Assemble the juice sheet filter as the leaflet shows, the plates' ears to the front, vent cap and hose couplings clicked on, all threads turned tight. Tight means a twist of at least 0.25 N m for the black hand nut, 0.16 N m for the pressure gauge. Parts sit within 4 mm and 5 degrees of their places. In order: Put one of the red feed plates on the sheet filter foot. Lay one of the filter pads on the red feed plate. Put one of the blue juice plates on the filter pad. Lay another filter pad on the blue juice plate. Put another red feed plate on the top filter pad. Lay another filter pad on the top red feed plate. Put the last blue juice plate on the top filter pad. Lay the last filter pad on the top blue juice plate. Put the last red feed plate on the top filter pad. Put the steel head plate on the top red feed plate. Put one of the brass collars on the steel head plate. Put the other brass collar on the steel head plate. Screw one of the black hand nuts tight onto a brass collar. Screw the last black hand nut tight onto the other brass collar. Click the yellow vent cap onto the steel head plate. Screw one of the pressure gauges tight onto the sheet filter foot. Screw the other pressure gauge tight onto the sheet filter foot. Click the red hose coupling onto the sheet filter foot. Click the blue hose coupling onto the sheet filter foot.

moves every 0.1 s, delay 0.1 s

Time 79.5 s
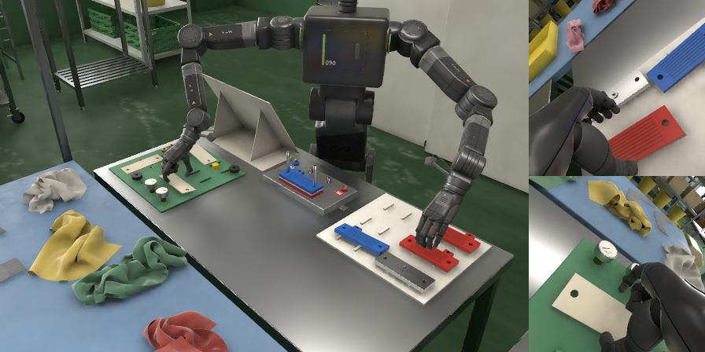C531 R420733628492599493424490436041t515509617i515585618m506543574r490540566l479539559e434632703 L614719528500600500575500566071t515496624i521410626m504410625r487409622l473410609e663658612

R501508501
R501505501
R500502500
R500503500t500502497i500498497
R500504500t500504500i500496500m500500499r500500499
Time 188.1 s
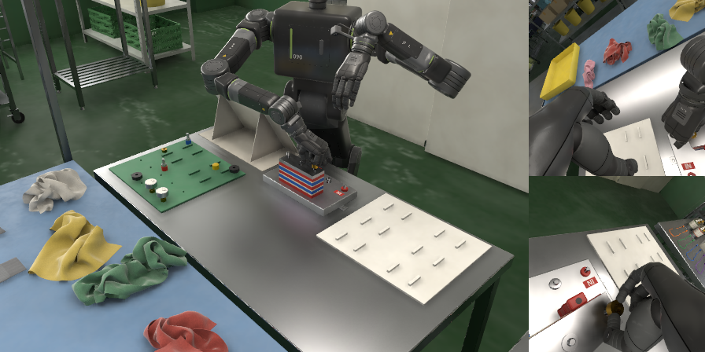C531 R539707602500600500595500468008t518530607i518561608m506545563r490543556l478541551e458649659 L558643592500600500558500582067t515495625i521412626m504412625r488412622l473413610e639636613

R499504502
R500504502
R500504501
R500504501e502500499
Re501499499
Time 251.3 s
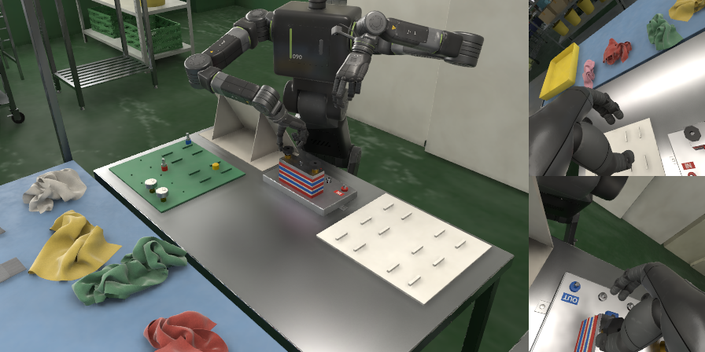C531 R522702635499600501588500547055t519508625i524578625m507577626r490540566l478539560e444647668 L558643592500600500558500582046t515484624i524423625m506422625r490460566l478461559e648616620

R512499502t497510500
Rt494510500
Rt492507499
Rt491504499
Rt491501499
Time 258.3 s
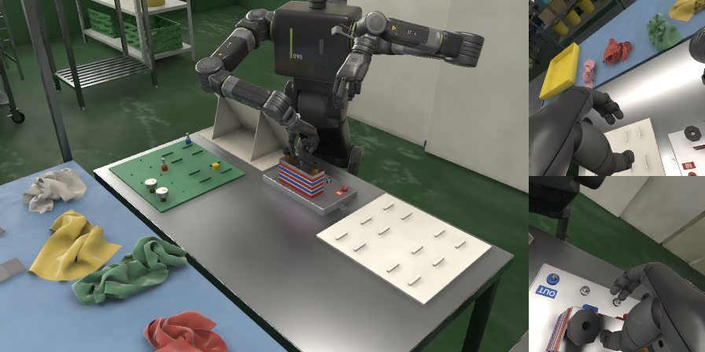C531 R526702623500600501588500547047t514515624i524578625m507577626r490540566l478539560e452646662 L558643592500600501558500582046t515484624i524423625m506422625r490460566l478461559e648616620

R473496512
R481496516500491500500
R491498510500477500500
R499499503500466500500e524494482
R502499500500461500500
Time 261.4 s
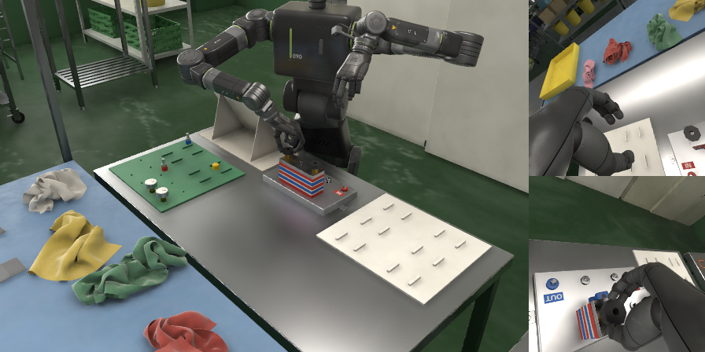C531 R518702628499600501599501483028t507524623i524566625m507570625r490541557l478541551e433643677 L558643592500600500558500582046t515484624i524423625m506422625r490460566l478461559e648616620

R499498498499519500500t516541482m498476490r499501499l500501499e495502507
R500499500500500500500e500500500
Rt518542482r500501499
hold
hold
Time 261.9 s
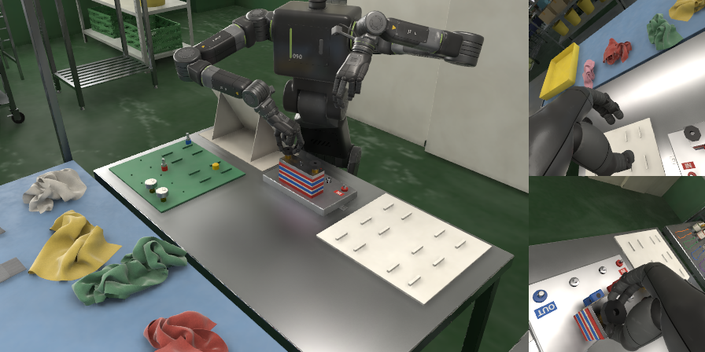C531 R518702628501600501596500471028t511524624i524565625m505569625r490543555l478542550e433643678 L558643592500600501558500582046t515484624i524423625m506422625r490460566l478461559e648616620

hold
Rt515541482i497484494m500478490
Rt508521495i498492498m500489497
Rt499500500i501500500m499500500
Rt500499500i500501500m499501500
Rt500499500i500502500m499502500
Rt501499500i499502500m500502500
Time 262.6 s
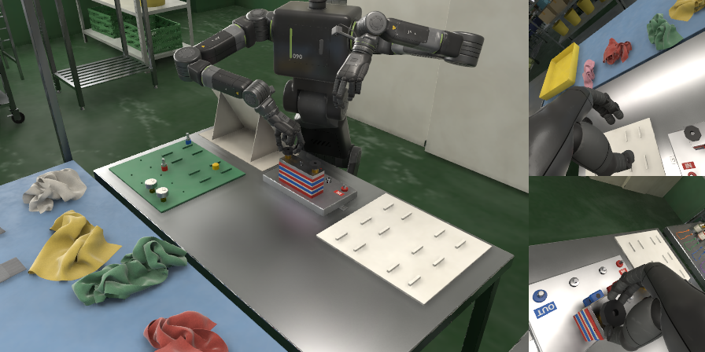C531 R519702628500600501596500471033t510521624i525567625m505571626r490543555l478542550e433643677 L558643592500600501558500582046t515484624i524423625m506422625r490460566l478461559e648616620

Rt501498500i500503500m500503500
Rt503493500i500510500m501508500r500499502l500499501
Rt504494500i499511500m501506500r500498506l501498505
R499500502t503497500i499506500m501503499r500499505l500498504
Rr500499507l501499506
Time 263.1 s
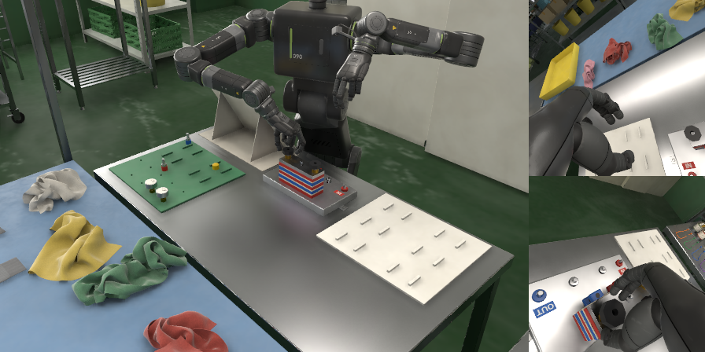C531 R519702627500600501595500470049t514515624i524578625m506578626r490541560l478540554e433643677 L558643592500600501558500582046t515484624i524423625m506422625r490460566l478461559e648616620

R499489502t501501500
R499472502t501502500r500499505l501500504
R490468505500498500500t501506500i500495500m500496500
R474477512500495500500
R460491518500493500500i500496500m500496500
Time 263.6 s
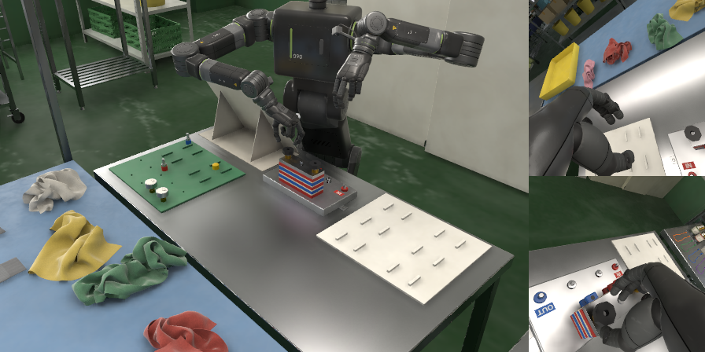C531 R514692629500600501596500473040t515519624i524574625m506575625r490540566l479539559e429638681 L558643591500600501558500582046t515484624i524423625m506422625r490460566l478461559e648616620

R452502522499492500500t500505499r500500499e476500538
R450511523500492500500t501512498i499495499m500495499r500500497l500500498e478502540
R450513523500492500500t500502500i500499500m500499500r499500500l500499500e481502540
R451514522500493500500t500496501r500500501l500500501e485503538
R451514522500493500500i501502501e487500537
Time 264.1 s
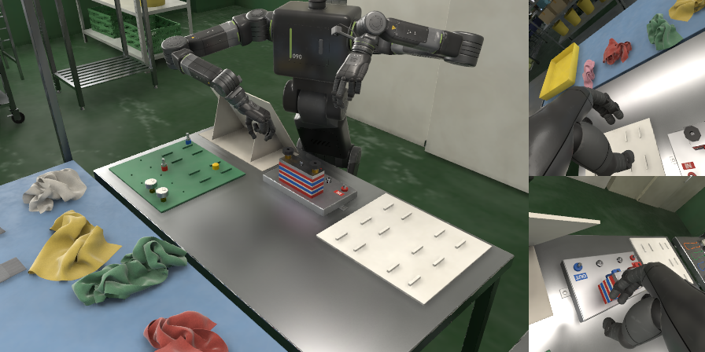C531 R489697640500600500599500486031t515525624i523571625m506572625r490540566l479539559e418639701 L558643592500600501558500582046t515484624i524423625m506422625r490460566l478461559e648616620

R450516522500493501500
R451517521500492501500
R452519521500492500500
R453521521500493500500
R457524519500494501500
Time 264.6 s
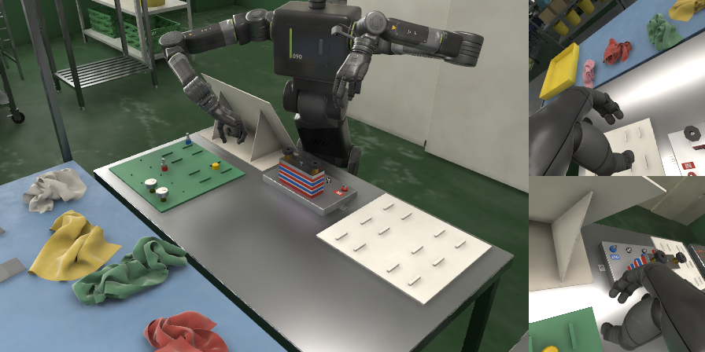C531 R464706651501600500600499499036t515521625i524572626m506572625r490540566l479539560e414640718 L558643592500600500558500582046t515484624i524423625m506422625r490460566l478461559e648616620

R463526516500495501500
R473526512
R483525508
R493518503500499501500e501503498
R498508501
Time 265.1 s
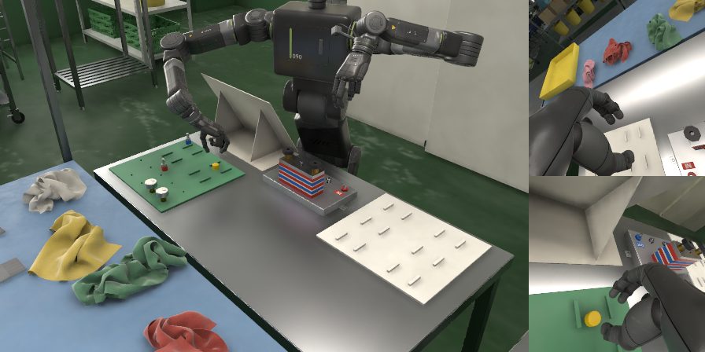C531 R451719657500600500600500504036t515521625i524572626m506572625r490540566l479539560e414643722 L558643592500600500558500582046t515484624i524423625m506422625r490460566l478461559e648616620

hold
R501499501500500500500
hold
R500501501
R500511500
R501521499
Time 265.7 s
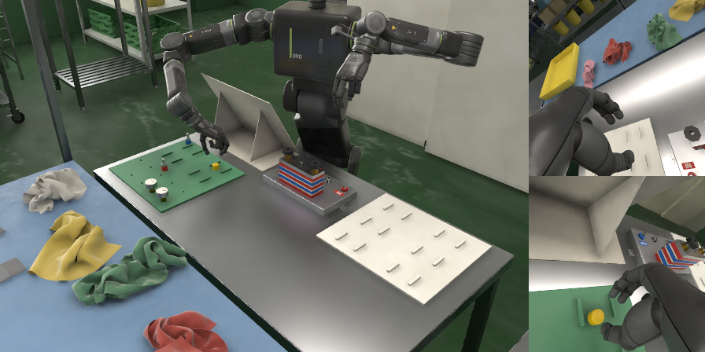C531 R451721656500600500600500505036t515521625i524572626m506572625r490540566l479539560e415644721 L558643592500600500558500582046t515484624i524423625m506422625r490460566l478461559e648616620

R501525500
R500524500
R500520501
R500514501
R501507501
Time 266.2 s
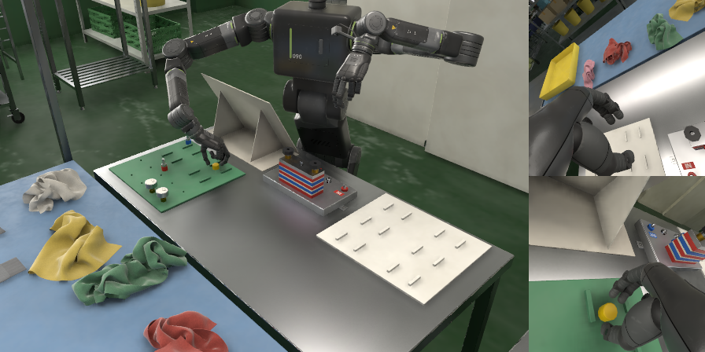C531 R451732656500600500600500505036t515521625i524572626m506572625r490540566l479539560e416649719 L558643592500600500558500582046t515484624i524423625m506422625r490460566l478461559e648616620

hold
hold
Rt500505500i500496500m500497501
Rt500510500i500490500m500492501
Rt500513500i500487500m500488500
Rt500503499i499497499m500498499
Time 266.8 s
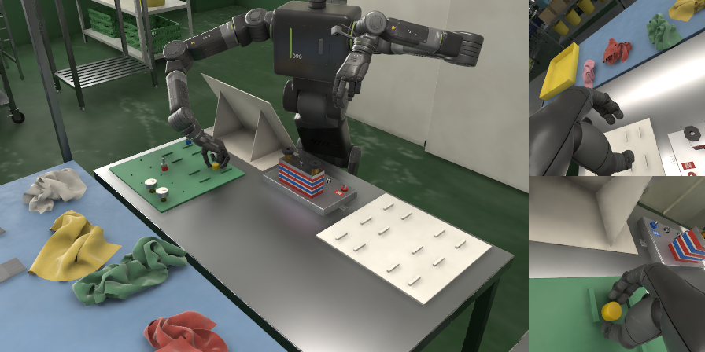C531 R451733656500600500600500505023t515528625i524565626m506567626r490540566l479539560e417650718 L558643592500600500558500582046t515484624i524423625m506422625r490460566l478461559e648616620

Rt501510497i499495498m500496498r500500498l500500498
Rt502520493i498492497m500492496r500500497
Rt502524492i498489497m500489496l501500497
Rt502522492i498488496r500500497
R500497500i498487495m499488495r500500497l501501498
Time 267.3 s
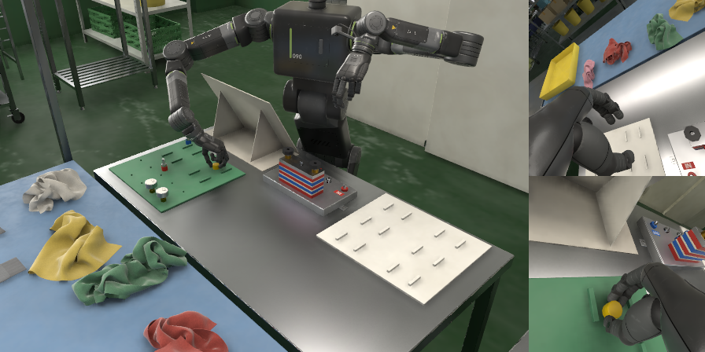C531 R451733656500600500600500505017t516532624i524564626m507565625r491540563l479539557e417650718 L558643592500600500558500582046t515484624i524423625m506422625r490460566l478461559e648616620

R500491500r500500497l500500498
R500484500i498488496r500500497l500500498
R500477501e496488504
R501473501t502522492m500489496r500500497l500501498e495486505
R501474501
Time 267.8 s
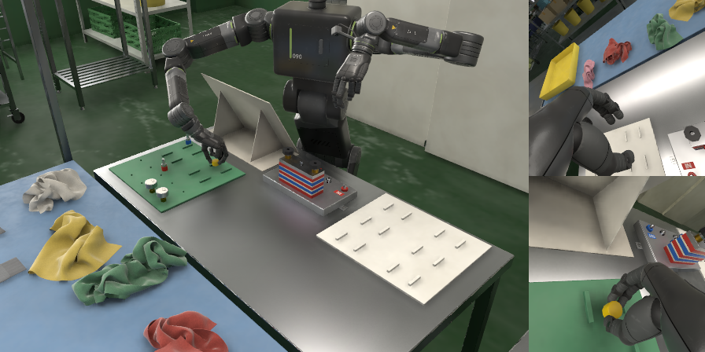C531 R451725656500600500600500505017t515531624i524563625m506564625r491540559l479540554e415645720 L558643592500600500558500582046t515484624i524423625m506422625r490460566l478461559e648616620

R501480501
R500488500r499501499l500501498
R500495500
hold
Rr500502499
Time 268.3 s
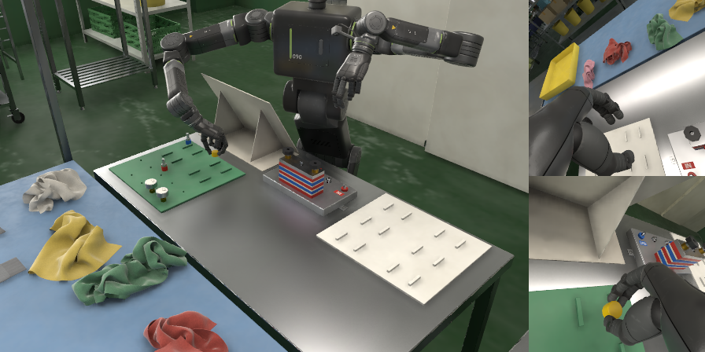C531 R451719656500600500600500505017t515531624i524563625m506564625r490542556l478541551e414643721 L558643592500600500558500582046t515484624i524423625m506422625r490460566l478461559e648616620

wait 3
R501500500
hold
hold
R502497499
R511488495
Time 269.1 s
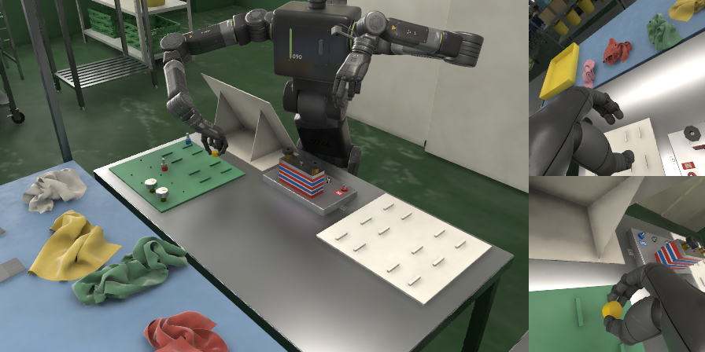C531 R452719656500600500600500505017t515531624i524563625m506564625r490542556l478541551e414643721 L558643592500600500558500582046t515484624i524423625m506422625r490460566l478461559e648616620

R523479489
R534475482500497500500
R542475477500495500500e505497468
R547477476500494500500e508497461
R547479476500494500500
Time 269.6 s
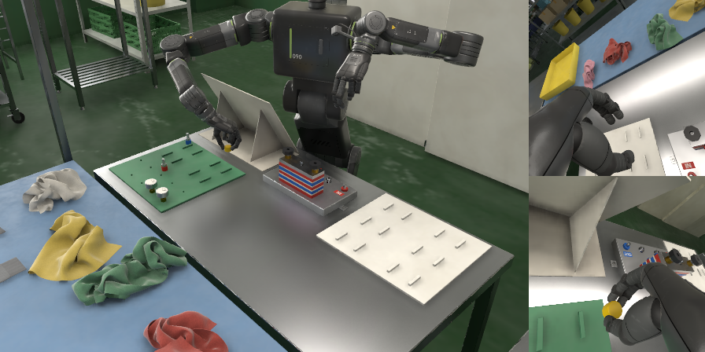C531 R469708647500600500599500510017t515531624i524563625m506564625r490542556l478541551e416642709 L558643592500600500558500582046t515484624i524423625m506422625r490460566l478461559e648616620

R547480476500494500500
R546480475500494499500
R547481476500494499500e520496455
R548482476499494500500
R547482476499494500500
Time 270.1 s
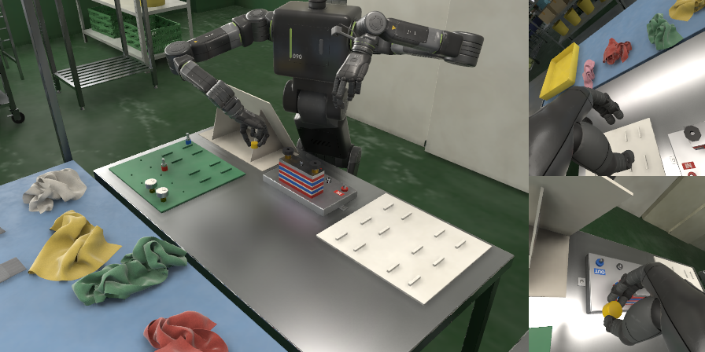C531 R493699634500600500598500521017t515531624i524563625m506564625r490542556l478541551e426641686 L558643592500600501558500582046t515484624i524423625m506422625r490460566l478461559e648616620

R547482476500494500500
R548483475500494500500
R547484476499494500500e537493460
R548485476499494499500e540493463
R546489477499495499500t501522492r500501499e542494466
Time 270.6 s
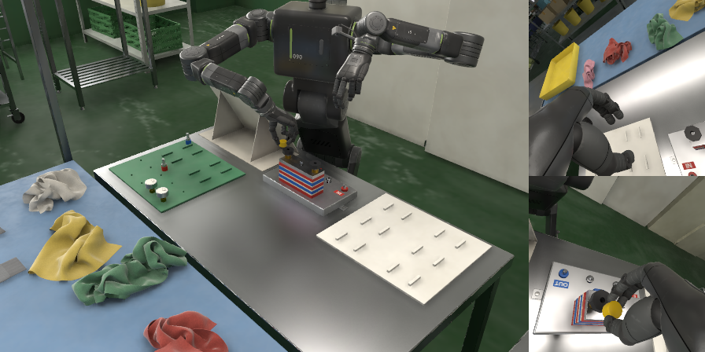C531 R518691620500600500595500532017t515531624i524563625m506564625r490542556l478541551e444639665 L558643591500600501558500582046t515484624i524423625m506422625r490460566l478461559e648616620

R534505483499496500500
R520521490499497500500
R508528497
R501525500
R499514501
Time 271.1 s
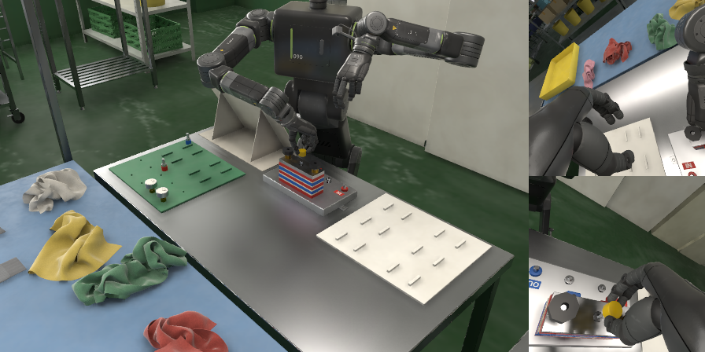C531 R529700615500600500593500536017t515532624i524563625m506564625r490543556l478541551e455644659 L558643592500600500558500582046t515484624i524423625m506422625r490460566l478461559e648616620

hold
hold
R500499502
hold
R499500502
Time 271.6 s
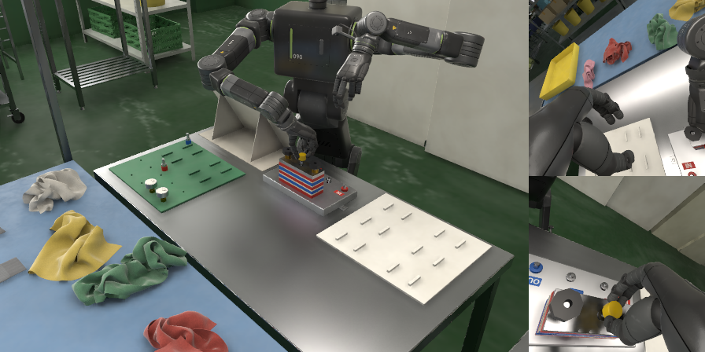C531 R529701615500600500593500536017t515532624i524563625m506564625r490543556l478541551e455645659 L558643592500600501558500582046t515484624i524423625m506422625r490460566l478461559e648616620

R498502503
R498504503
R499505502
R500505501
R500505501
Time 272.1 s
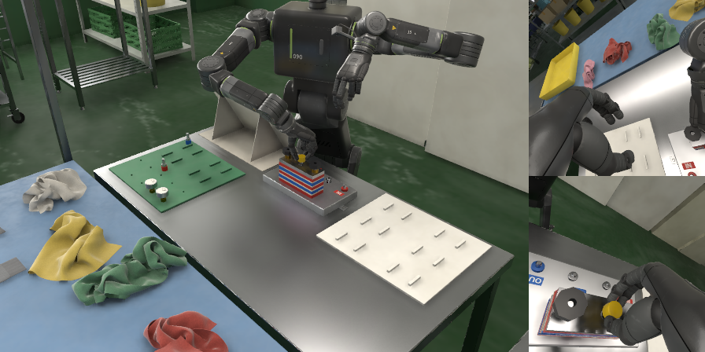C531 R529703615500600500593500536017t515532624i524563625m506564625r490543556l478541551e455646660 L558643592500600501558500582046t515484624i524423625m506422625r490460566l478461559e648616620

R499505501
R499507502
R499509501
R499511501
R499512501
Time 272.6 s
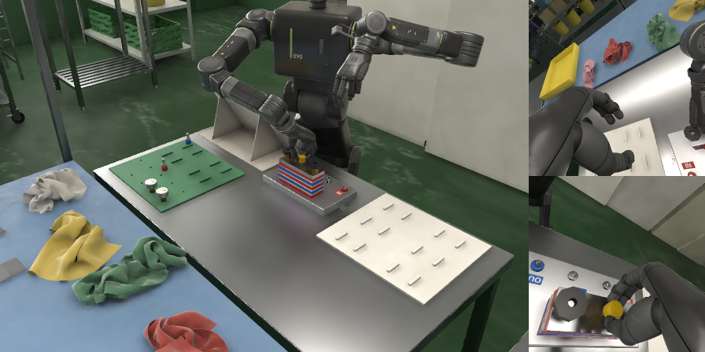C531 R529704615501600499593500536017t515532624i524563625m506564625r490543556l478541551e456647660 L558643592500600500558500582046t515484624i524423625m506422625r490460566l478461559e648616620

R499512501
hold
hold
Rt503525491i498487496
R497509502t505534484i497482493m499483492
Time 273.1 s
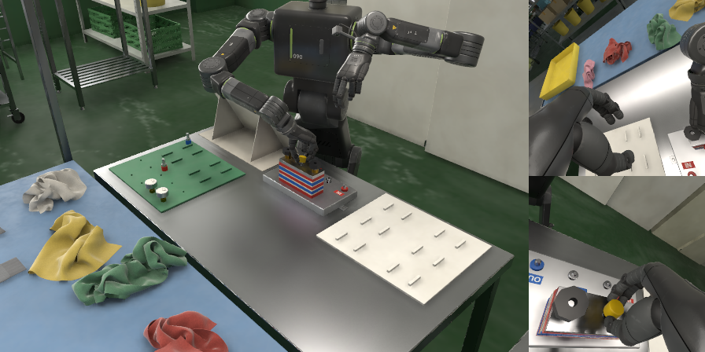C531 R529705615501600499593500536017t515532624i524563625m506564625r490543556l478541551e456647660 L558643592500600500558500582046t515484624i524423625m506422625r490460566l478461559e648616620

R497510502t505536483i497481493
R497511502
R499508503
Rt506537482i497483494
Rm500485494
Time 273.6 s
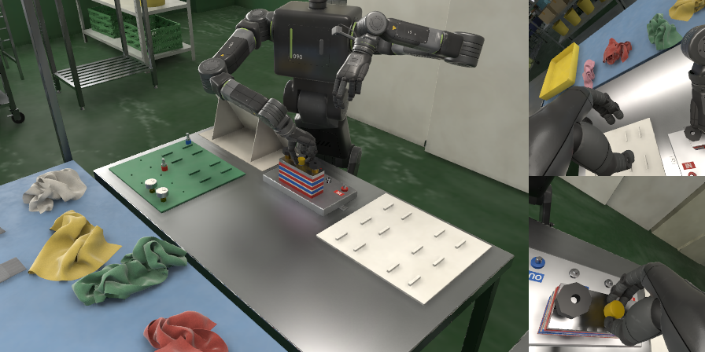C531 R528706615501600499593500536015t514531624i525560624m505563623r490543556l478541551e456648660 L558643592500600501558500582046t515484624i524423625m506422625r490460566l478461559e648616620

hold
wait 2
R499502504
R499500504
R499498504
R500497504e500495498
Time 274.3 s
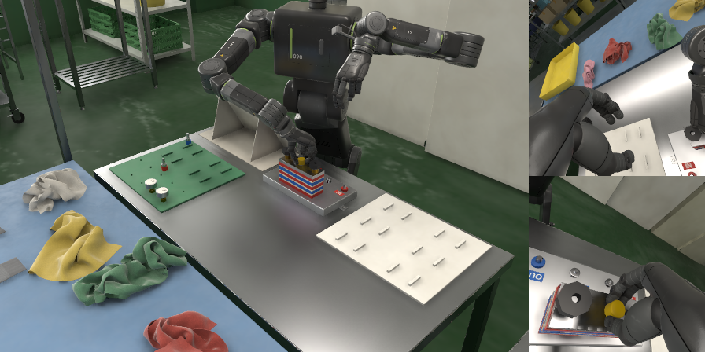C531 R528706615500600499593500536015t514532624i525560625m506563624r490543556l478541551e456648660 L558643591500600501558500582046t515484624i524423625m506422625r490460566l478461559e648616620

R500497504
Rt506535483i496486494
hold
Rt506534484m499485494
hold
R500499502500500500500
hold
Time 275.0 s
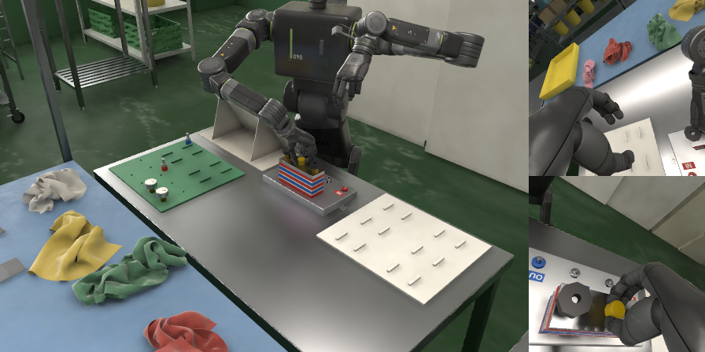C531 R528706615500600499593500536015t514532624i524560625m505563624r490543556l478541551e455647660 L558643592500600501558500582046t515484624i524423625m506422625r490460566l478461559e648616620

hold
hold
R500499501
hold
hold
hold
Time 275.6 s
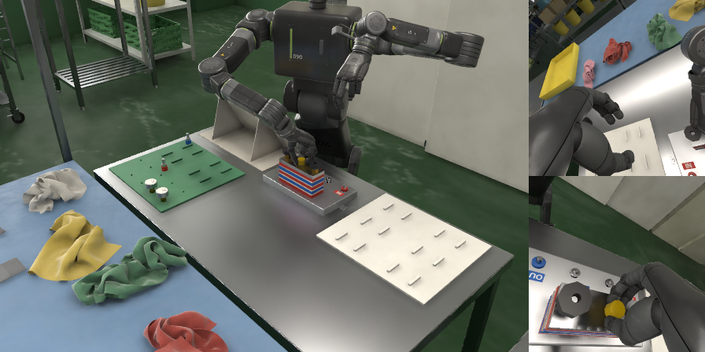C531 R528706615500600500593500536015t515532624i524561625m505563624r490543556l478541551e456647660 L558643592500600501558500582046t515484624i524423625m506422625r490460566l478461559e648616620

Rt504526490i497490496m501489496
Rt501508498i499497499m500497499
Rt500499500i500501500m500501500
Rt500499500
Rt500499500i500502500m500502500
R499499501t500499499i500502500m500502500
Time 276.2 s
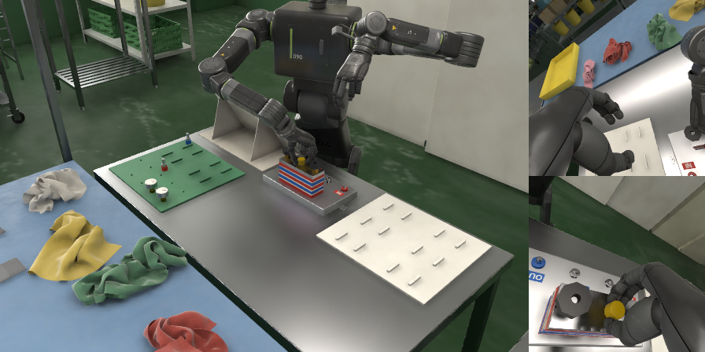C531 R528706615500600500593500536020t514529624i525563625m505565624r490543556l478541551e456647660 L558643592500600501558500582046t515484624i524423625m506422625r490460566l478461559e648616620

Rt500493499i500507500m500507500r500499502l500499501
Rt501492500i500509501m501507501r500498504l500499503
Rt501495501i499506501m501505501l500499503
Rm501500501r500499506l501499505
R499495502t500501500m501499500l500499503
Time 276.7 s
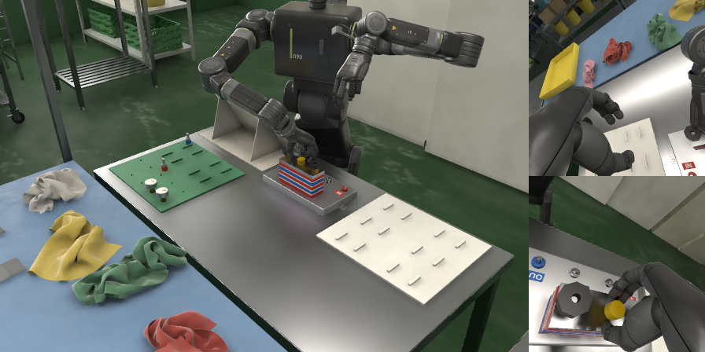C531 R528706615500600500593500536035t515522624i524571626m506571625r490541562l479540556e456647660 L558643592500600501558500582046t515484624i524423625m506422625r490460566l478461559e648616620

R500480503t500501500i500499500l500500503
R498464503500501500500t500498500i500503500m500503500r500500502l500500502
R489459502500508500500t500492500i500508500m500509500r500500502
R477466500501516500500t500491500i500509500m500509500l501500501e474479511
R462481498501521500500r500500502l501500501
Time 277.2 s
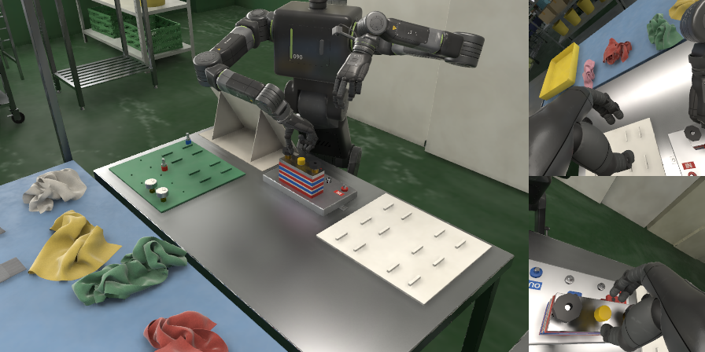C531 R524692615500600500597500525047t515516624i524578626m506578625r490541565l478540558e449640662 L558643592500600501558500582046t515484624i524423625m506422625r490460566l478461559e648616620

R450494496500523500500
R445502496500524500500
R444504495500524500500
R445505495500524500500e471497532
R445505496500524500500e474496532
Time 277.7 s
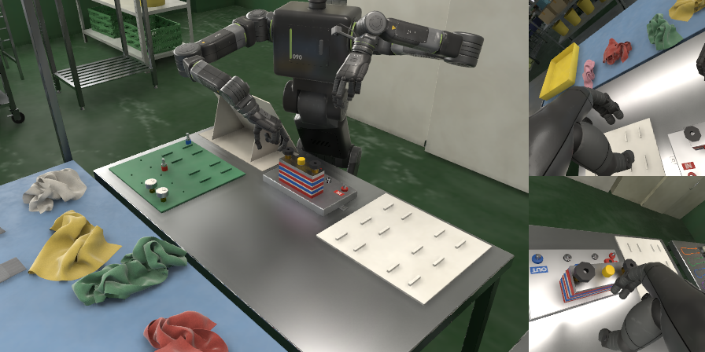C531 R497692612500600500599500483052t515513624i524580626m506580625r490541566l479540559e431638678 L558643592500600501558500582046t515484624i524423625m506422625r490460566l478461559e648616620

R445505496500524500500e477498532
R445506496500524500500e480499531
R444506496500525500500e483498528
R445506495500524500500e486497526
R445506495500524500500
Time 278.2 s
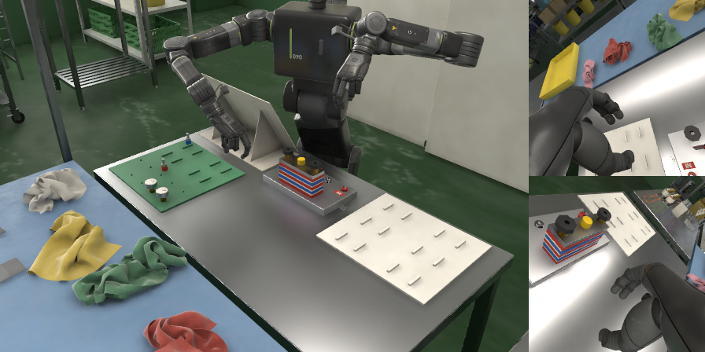C531 R466696609501600500580500440052t515513624i524580626m506580625r490541566l479540559e421637693 L558643592500600500558500582046t515484624i524423625m506422625r490460566l478461559e648616620

R445507495500524501500
R445507496499524501500
R446508496499524500500
R446510496500524500500e495498513
R446511495500525501500
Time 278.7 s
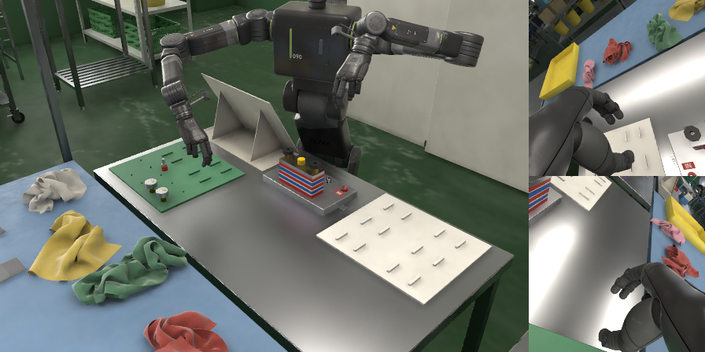C531 R440700607501600500551500414052t515513624i524580626m506580625r490541566l479540559e417637702 L558643592500600500558500582046t515484624i524423625m506422625r490460566l478461559e648616620

R447512495500524501500
R450514496500522500500
R454517496500514500500
R462519497499506501500
R473521498
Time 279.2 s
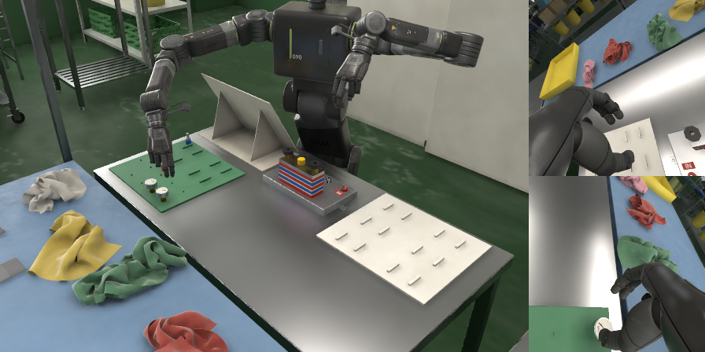C531 R416709604501600500522500403052t515513624i524580626m506580625r490541566l479540559e418641701 L558643592500600500558500582046t515484624i524423625m506422625r490460566l478461559e648616620

R484518499
R494511500
hold
hold
hold
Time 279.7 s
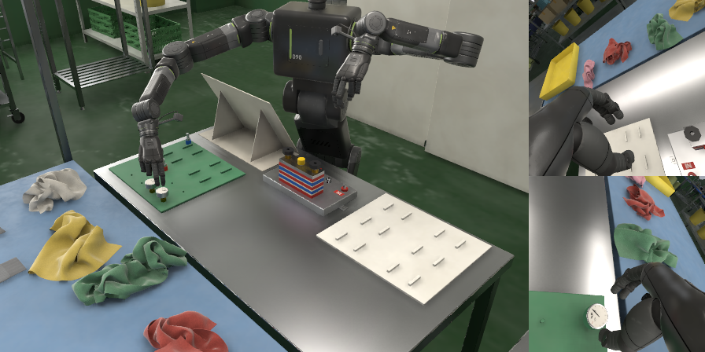C531 R411714603500600500522500402052t515513624i524580626m506580625r490541566l479540559e420644699 L558643592500600500558500582046t515484624i524423625m506422625r490460566l478461559e648616620

hold
hold
R500509500
R500520501
R501526501e507512493
R500524501e507511493
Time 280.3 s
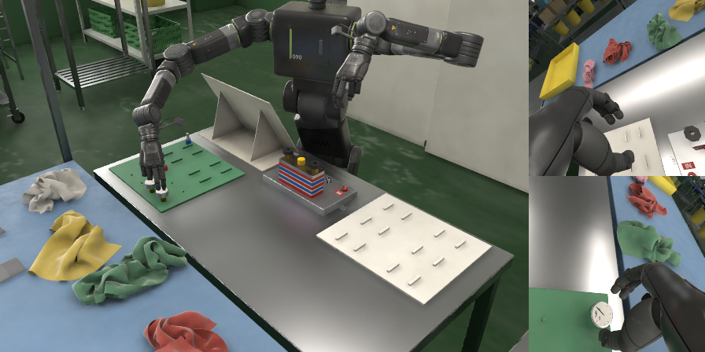C531 R411721603500600500522500402052t515513624i524580626m506580625r490541566l479540559e422648698 L558643592500600500558500582046t515484624i524423625m506422625r490460566l478461559e648616620

R501520501
R500515501
R500507501
hold
R500499501
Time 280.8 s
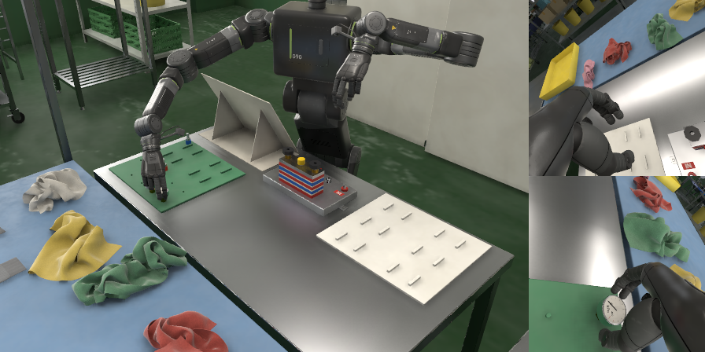C531 R411728603500600500522500402052t515513624i524580626m506580625r490541566l479540559e424651696 L558643592500600500558500582046t515484624i524423625m506422625r490460566l478461559e648616620

Rt500504500i500497500m500497500
Rt500509500i500491500m500492500
Rt500512500i500488500m500488500
Rt500511500i500488500m500488500
Rt500498500i500499500m500495500
Rt501509498i499495498m500497498r500500499
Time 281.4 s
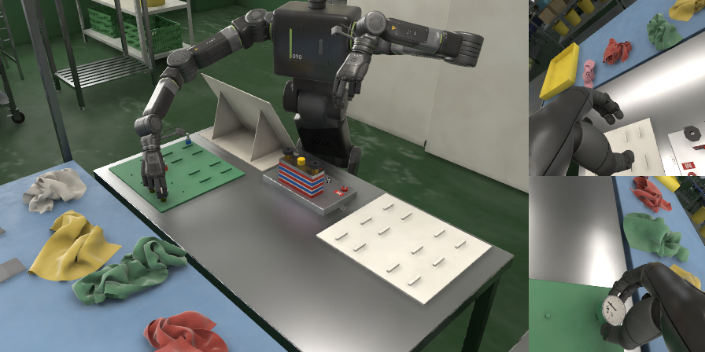C531 R411728603500600500522500402036t515519625i524571626m506570626r490541566l479540559e424651696 L558643592500600500558500582046t515484624i524423625m506422625r490460566l478461559e648616620

Rt502520495i499491497m500494497r500500497l500500498
Rt502529492i498487497m500491496
Rt502526493i498487497r500500497l500500497
Rt502526492i498485496m499488496r500500497
R501497501l501501498
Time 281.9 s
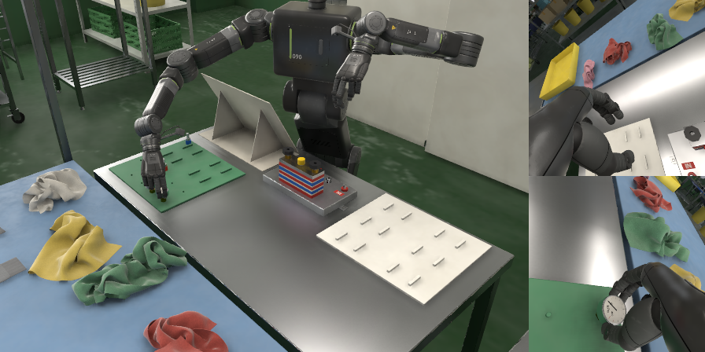C531 R411728603500600500522500402034t515522624i524571626m506571625r490541562l479540556e424651696 L558643592500600500558500582046t515484624i524423625m506422625r490460566l478461559e648616620

R501492501r500500497l501501498
R500484501
R500476500r499500497l500500498
R501471500
R501473501r500501497l500500498
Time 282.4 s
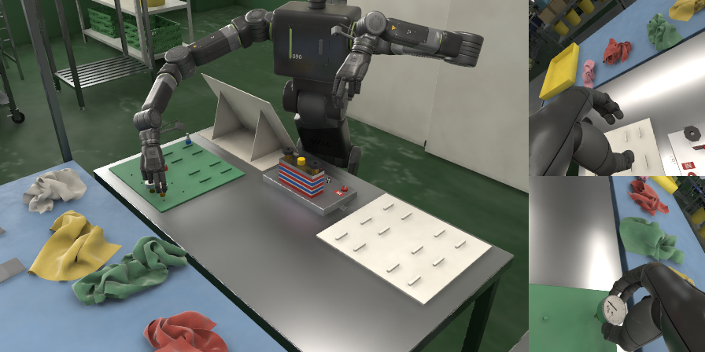C531 R411720603500600500522500402034t515522624i524571625m505570625r490540559l479540553e421647698 L558643592500600501558500582046t515484624i524423625m506422625r490460566l478461559e648616620

R500478501
R500487501
Rr499501499l500501499
R501498501
hold
hold
